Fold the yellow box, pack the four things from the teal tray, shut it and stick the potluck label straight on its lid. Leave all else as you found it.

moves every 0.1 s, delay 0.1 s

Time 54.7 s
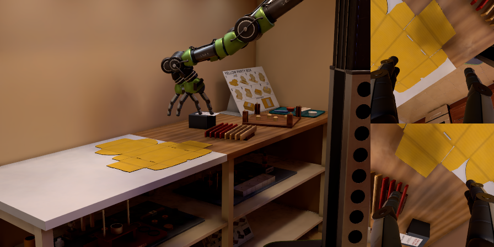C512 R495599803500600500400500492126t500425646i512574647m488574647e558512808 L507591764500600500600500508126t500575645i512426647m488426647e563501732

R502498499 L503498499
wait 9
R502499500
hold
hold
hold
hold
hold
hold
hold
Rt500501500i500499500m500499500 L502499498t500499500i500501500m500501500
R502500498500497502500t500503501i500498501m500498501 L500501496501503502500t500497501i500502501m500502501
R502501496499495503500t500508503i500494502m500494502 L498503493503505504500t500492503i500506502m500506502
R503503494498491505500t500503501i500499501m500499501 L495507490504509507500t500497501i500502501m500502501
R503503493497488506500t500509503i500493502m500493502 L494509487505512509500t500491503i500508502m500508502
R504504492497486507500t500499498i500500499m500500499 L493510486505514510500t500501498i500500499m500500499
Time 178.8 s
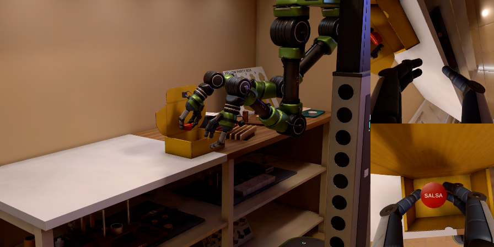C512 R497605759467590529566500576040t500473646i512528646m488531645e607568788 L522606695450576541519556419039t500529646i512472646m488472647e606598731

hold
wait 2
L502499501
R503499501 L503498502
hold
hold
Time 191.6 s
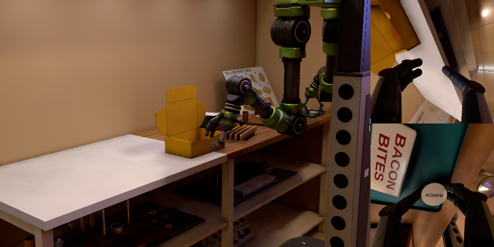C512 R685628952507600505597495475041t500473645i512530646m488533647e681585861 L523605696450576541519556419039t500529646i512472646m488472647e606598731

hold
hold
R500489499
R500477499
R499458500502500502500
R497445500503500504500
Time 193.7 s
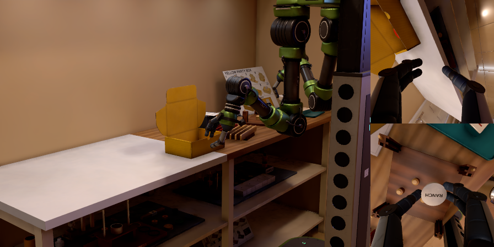C512 R630598919495598518600505503041t500472645i512529646m488532647e666594841 L523605696450577541519556419039t500529646i512472646m488472647e606598731

R442500458502490500500
R443499457501490500500
R445500455501490500500
R447500453501490500500
R449500451501489500500
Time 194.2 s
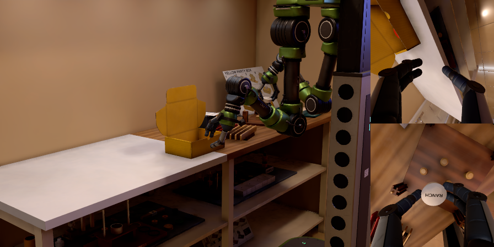C512 R606598902493598520598504517041t500472645i512529646m488532647e661596833 L523605696450577541519556419039t500529646i512472646m488472647e606598731

R452500449501489500500
R454501447501489500500
R457501444501489500500
R459501442500489499500
R462501440500489499500
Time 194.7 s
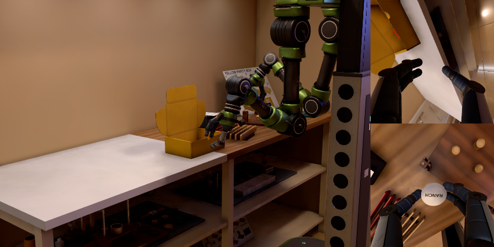C512 R585599880491597521595502533041t500472645i512529646m488532647e657596827 L523605696450577541519556419039t500529646i512472646m488472647e606598731

R465502439500488499500
R468502437500488499500
R471502436500488499500
R473502435499488498500
R475502434499488498500
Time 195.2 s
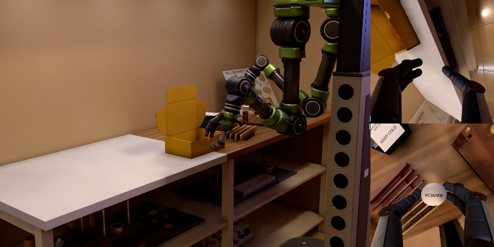C512 R570600854490597520588499548041t500472645i512529646m488532647e654596822 L522605696450577541519556419039t500529646i512472646m488472647e606598731

R476503434499488498500
R476503433499489498500
R476503433499489498500
R476502433499489498500
R476502434499489499500
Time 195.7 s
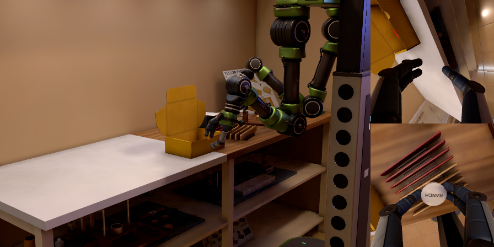C512 R559601825490598518578496562041t500472645i512529646m488532647e648595817 L522605696450577541520556419039t500529646i512472646m488472647e606598731

R474502435499489499500
R471502436499491499500
R468502438499492499500
R464501440499494499500
R461501442
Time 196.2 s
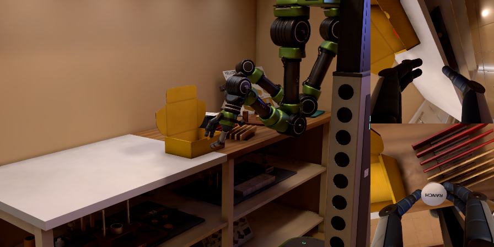C512 R547603798490598516568495573041t500472645i512529646m488532647e637592810 L522605696450577541520556419039t500529646i512472646m488472647e606598731

R458500444
R457500445500499501500
R455500446
R455500447
R454500447
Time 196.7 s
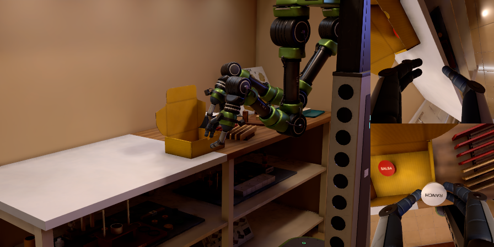C512 R529604773491598516566494575041t500472645i512529646m488532647e621583799 L522605696450577541520556419039t500529646i512472646m488472647e606598731

R455499449
R461499455
R470499465
R482499479
hold
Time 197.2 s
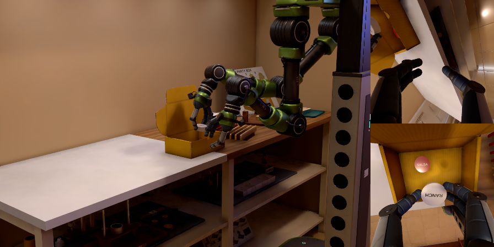C512 R511604752491598516565494575041t500472645i512529646m488532647e606567788 L522606696450577541520556419039t500529646i512472646m488472647e606598731

hold
hold
hold
R501499500
hold
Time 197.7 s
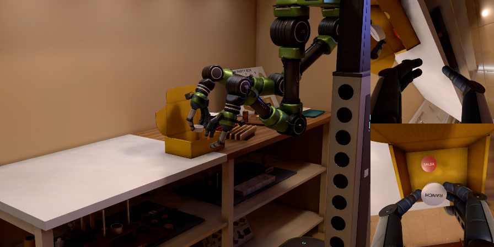C512 R509604750490598516566495575041t500472645i512529646m488532647e605565786 L522605696450576541519556419039t500529646i512472646m488472647e606598731

hold
hold
R502499501
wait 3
R501507500499500499500
R500516500498500498500
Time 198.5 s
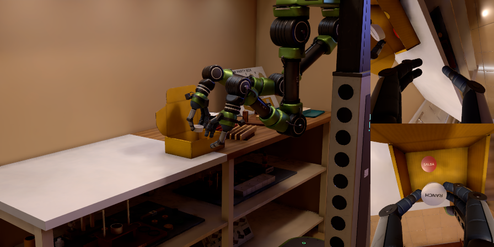C512 R509604750490598516566495575041t500472645i512529646m488532647e605565786 L522605696450576541519556419039t500529646i512472646m488472647e606598731

R500528500497500497500
R499535500496500496500
R499541500496500496500
R499541500496500496500
R500537500497500497500
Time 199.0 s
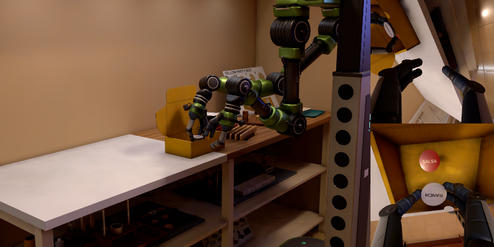C512 R508617750496599511565494576041t500472645i512529646m488532647e603564787 L522605696450576541519556419039t500529646i512472646m488472647e606598731

R500529500
R501520500
R502513500499500500500t500506499i500492498m500494499
R502507500t500502500i500497500m500498500
Rt500499500i500501500m500501500
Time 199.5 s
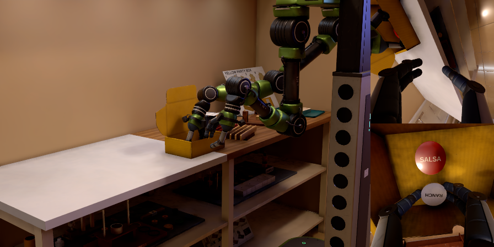C512 R508628749498600509565495576042t500472645i512529646m488532647e601561788 L522605696450576541519556419039t500529646i512472646m488472647e606598731

Rt500498500i500503500m500502500
Rt500497500i500504500m500504500
Rt500496500i500505500m500505500
Rt500494500m500503500
Rm500501500
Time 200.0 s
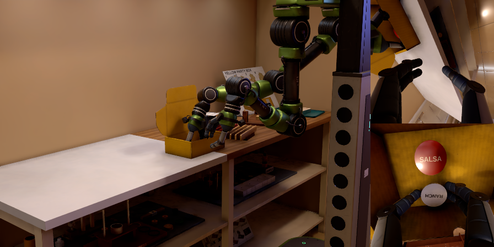C512 R508629749498600508565495576050t500468645i512534646m488536647e601561788 L522606696450576541519556419039t500529646i512472646m488472647e606598731

Rt500496500m500499500
Ri500501500
hold
hold
Rt500497500i500503500m500502500
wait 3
R501492500501500501500m500501500
R502480500502500502500
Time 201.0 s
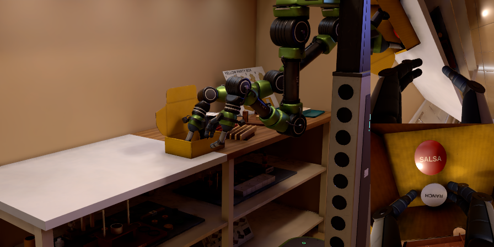C512 R508629749498600508565495576060t500461645i512538646m488538647e601561788 L522605696450576541519556419039t500529646i512472646m488472647e606598731

R502463500503500504500
R503447500505500505500
R510443508505501506500
R522452522504501504500
R535469538503500502500t500499500i500501500m500501500
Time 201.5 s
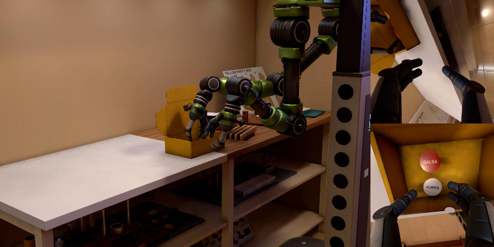C512 R508613750492599513565495575060t500461645i512538646m488538647e605565787 L522605696450576541519556419039t500529646i512472646m488472647e606598731

R543482548
R547491553501500500500
R548494553i500501500
R548496554t500499500i500501500m500501500
R547496554
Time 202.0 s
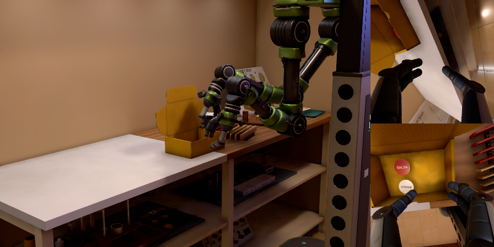C512 R525605768489598515566496575062t500460645i512539646m488539647e619581797 L522605696450576541519556419039t500529646i512472646m488472647e606598731

R546496555500501499500i500501500m500501500
R544496556501503500500
R542496558501506500500t500499500i500502500m500501500
R539497560501508501500
R535497562501510501500t500498500m500502500
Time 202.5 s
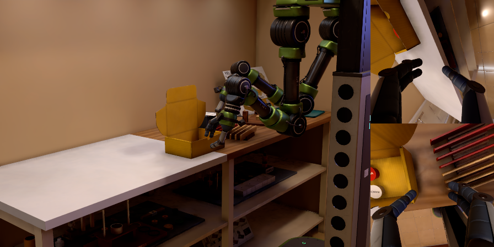C512 R543603792489598515568496573063t500459645i512540646m488540647e635591808 L522605696450576541519556419039t500529646i512472646m488472647e606598731

R531498564501513502500
R528498565501515502500t500498500i500501500m500502500
R527498566501516502500
R527497566502516503500t500498500i500502500m500502500
R526497566502516503500
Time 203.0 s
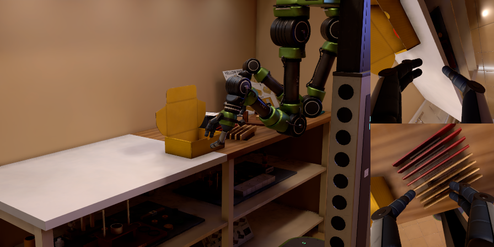C512 R556602819489598518580498559067t500457645i512541646m488542647e647595815 L522605696450576541519556419039t500529646i512472646m488472647e606598731

R526497565502516503500i500502500m500502500
R526497565501516503500
R527497565502516503500t500499500i500502500
R528497565502516503500m500501500
R529498564502516503500t500498500m500501500
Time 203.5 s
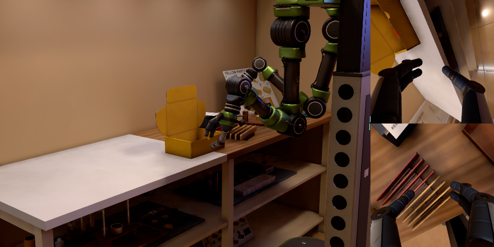C512 R566600847489597521592501539070t500456645i512543646m488543647e655597819 L522605696450576541519556419039t500529646i512472646m488472647e606598731

R531498563501516503500
R533498562501516503500i500501500m500502500
R536498561501516502500
R538498560501516502500i500501500
R540498558501515502500i500501500
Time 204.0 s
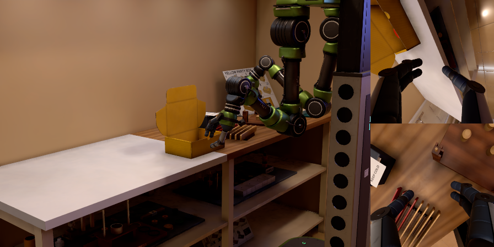C512 R579600874491596525598505517073t500454645i512544646m488545647e659597823 L522605696450576541519556419039t500529646i512472646m488472647e606598731

R542498557500515502500
R544498555500514501500
R545499554500514501500t500499500i500501500
R547499552500514501500
R549500550500514501500
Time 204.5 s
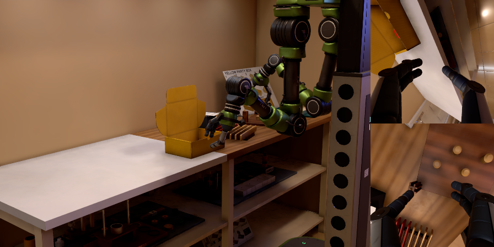C512 R595599896493596526600508497074t500454645i512545646m488545647e661597828 L523605696450576541519556419039t500529646i512472646m488472647e606598731

R551500549499514501500
R551500548499513500500
R552500547499513500500
R553500546499513500500
R554500546499513500500
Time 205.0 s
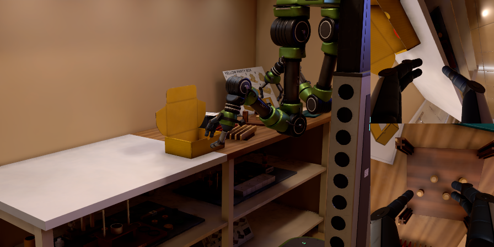C512 R617600920497597525597509476075t500453645i512546646m488545647e663595835 L523605696450576541519556419039t500529646i512472646m488472647e606598731

R553499546499513500500
R553500546499513500500
R553500546499513501500
R553500546499513501500
R553499545499513501500
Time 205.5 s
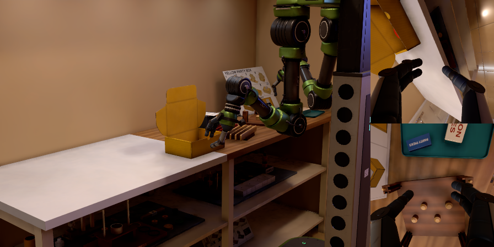C512 R640600940501597522590509457075t500453645i512546646m488545647e667592847 L523605696450576541519556419039t500529646i512472646m488472647e606598731

R553499545499512500500
R553499545499512500500
R553500546499513500500
R550507543499512499500
R543520538497511497500
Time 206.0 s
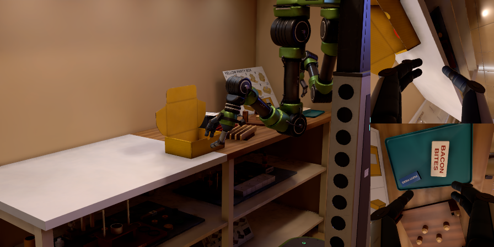C512 R662600960503598519581509441075t500453645i512546646m488545647e673585861 L523605696450576541519556419039t500529646i512472646m488472647e606598731

R531532527496508495500
R517537515496504495500
R506531505497502495500
R501519500
hold
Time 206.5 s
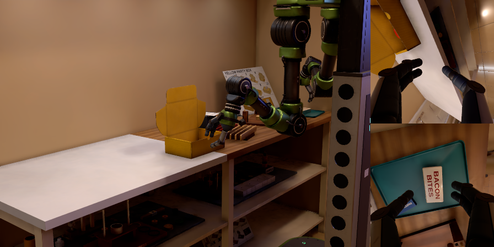C512 R675612971510599513574501433075t500453645i512546646m488545647e676580869 L523605696450576541519556419039t500529646i512472646m488472647e606598731

hold
hold
hold
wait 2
R499498498
hold
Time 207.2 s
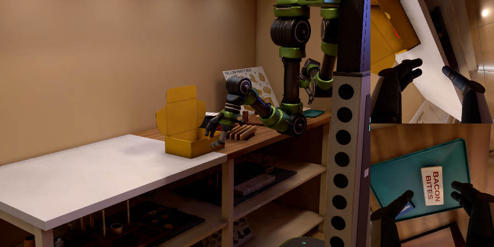C512 R674614971512598513574500433075t500453645i512546646m488545647e675580869 L523605696450576541519556419039t500529646i512472646m488472647e606598731

R499499498
hold
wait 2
R500504499t500501500i500499500m500499500
R500510498
R501518497t500505500i500497500m500497500
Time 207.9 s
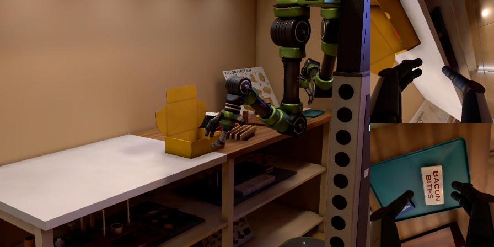C512 R674614971512598513574500433075t500453645i512546646m488545647e675581868 L523605696450576541519556419039t500529646i512472646m488472647e606598731

R501522497t500503500i500496500m500497500
R501524498t500504500i500497500
R501522499t500501500i500498500m500498500
R500519498t500504500i500498500m500497500
R500514499t500500501i500499500m500499500
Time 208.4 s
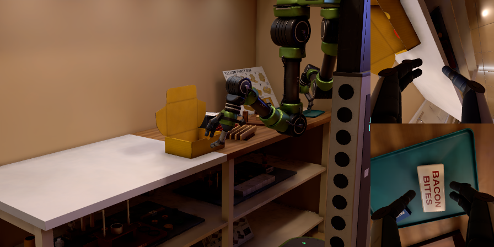C512 R674624971512599513574500433068t500458645i512542646m488542647e675582866 L523605696450576541519556419039t500529646i512472646m488472647e606598731

R500508499m500499500
Rt500499500
hold
Rt500504500i500496500m500496500
Rt500505500i500495500m500495500
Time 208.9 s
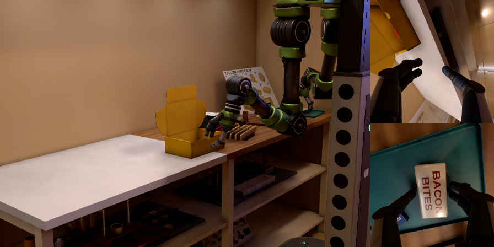C512 R674628971512598513574500433066t500458645i512541646m488541647e675582866 L523605696450576541519556419039t500529646i512472646m488472647e606598731

Rt500505500i500495500m500495500
Rt500505500i500495500m500495500
Rt500505500i500495500m500495500
Rt500505500i500495500m500495500
Rt500500499i500499500m500499500
Rt500504499i500498500m500497500
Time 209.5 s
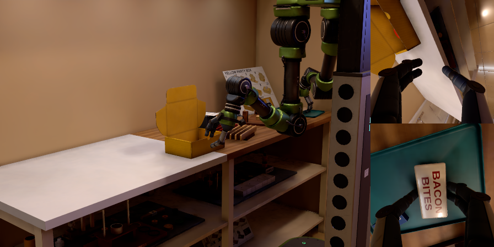C512 R674628971512598513574500433052t500465646i512534647m488534647e675582866 L523605696450576541519556419039t500529646i512472646m488472647e606598731

Rt500508498i500494499m500494499
Rt500512498i500492499m500492499
Rm500492498
Rt500511498i500491498m500491498
Rm500490498
hold
Ri500491499
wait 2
R500488498
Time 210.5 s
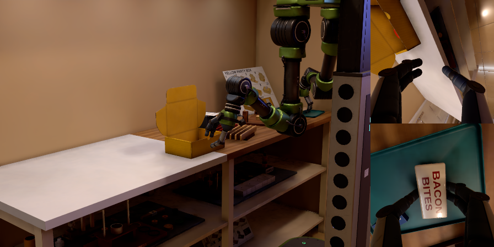C512 R674628971512598513574500433049t500467645i512533646m488533646e675582866 L523605696450576541519556419039t500529646i512472646m488472647e606598731

R500476498
R501457499502500502500
R501444498503500504500
R498435496505499506500
R493435490506498507500
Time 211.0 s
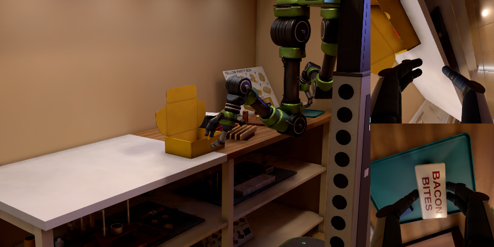C512 R674616971510598515574502433048t500467645i512533647m488533646e676582867 L523605696450576541519556419039t500529646i512472646m488472647e606598731

R478451478506495506500
R463471465505491503500
R451488455503488501500
R448495452503487500500
R447498451502487500500
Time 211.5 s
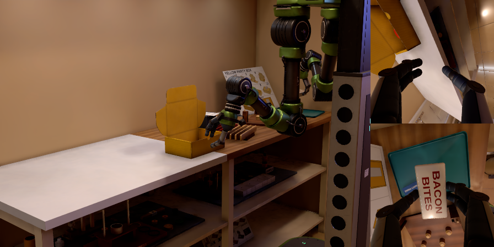C512 R664598961502597523579513440048t500467645i512533647m488533646e674586861 L523605696450576541519556419039t500529646i512472646m488472647e606598731

R447500451502487499500
R447500451502487499500
R447500452502487499500
R447500452502487500500
R447499452502487500500
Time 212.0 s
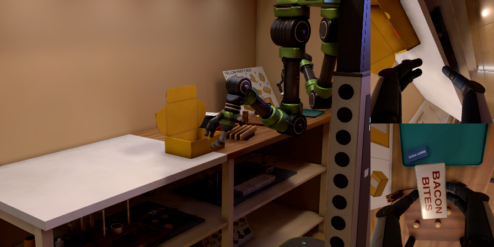C512 R641598941499596526589513456048t500467645i512533647m488533646e667593846 L523605696450577541519556419039t500529646i512472646m488472647e606598731

R447499451502486500500
R447499452502486499500
R447500451502487499500
R448500451501487500500
R449499450501487500500
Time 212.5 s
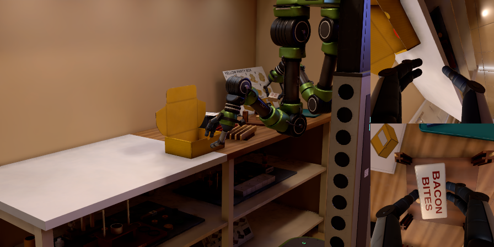C512 R619598920495595529596513475048t500467645i512533647m488533646e664596833 L523605696450577541519556419039t500529646i512472646m488472647e606598731

R450499450502486500500
R451500449502486499500
R453500448502486499500
R455500446501485499500
R457501444501485499500
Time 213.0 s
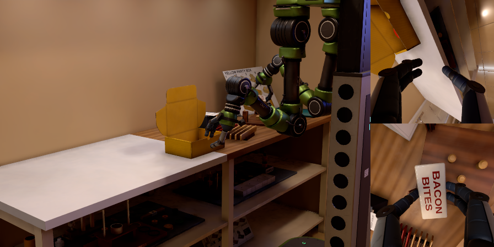C512 R597598899490595531599512495048t500467645i512533647m488533646e663597825 L523605696450577541519556419039t500529646i512472646m488472647e606598731

R459501442501484499500
R461501441501484499500
R463501440500484499500
R465501439500484499500
R467502437500484498500
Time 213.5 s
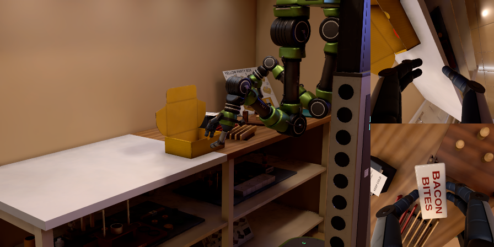C512 R579599874486594530598509518048t500467645i512533647m488533646e662598820 L523605696450577541519556419039t500529646i512472646m488472647e606598731

R469502436500484498500
R471502436500483498500
R472502436500483498500
R473502435499483498500
R473502434499483498500
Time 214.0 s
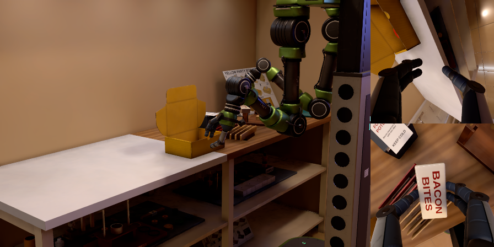C512 R566600847482595527591506540048t500467645i512533647m488533646e659598818 L522605696450577541519556419039t500529646i512472646m488472647e606598731

R474502434499483497500
R474503435500483497500
R474502435500483497500
R473502435499483498500
R470502436499485498500
